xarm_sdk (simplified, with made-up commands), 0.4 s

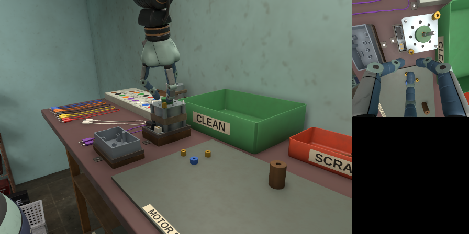R 449 118 152, 17 16 -97, 77 -64 3, 27, tips 0 -21 147, 18 11 147, -18 11 146. Base. Camera 93 -427 300, 55 77 -31, 80 -59 -5
arm.set_servo_cartesian([449.0, 118.0, 151.7, 178.3, -13.1, 50.6])
arm.set_gripper_position(161)
arm.move_thumb(0.0, -21.5, 146.6)
arm.move_index(18.3, 10.9, 146.7)
arm.move_middle(-18.4, 11.1, 146.3)
base.move(0.0, 0.0, 0.0)

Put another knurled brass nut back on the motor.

arm.set_servo_cartesian([440.0, 59.2, 99.3, 176.5, -3.2, 93.3])
arm.set_gripper_position(162)
arm.move_thumb(0.0, -21.1, 146.6)
arm.move_index(18.7, 10.6, 146.7)
arm.move_middle(-18.1, 10.7, 146.8)
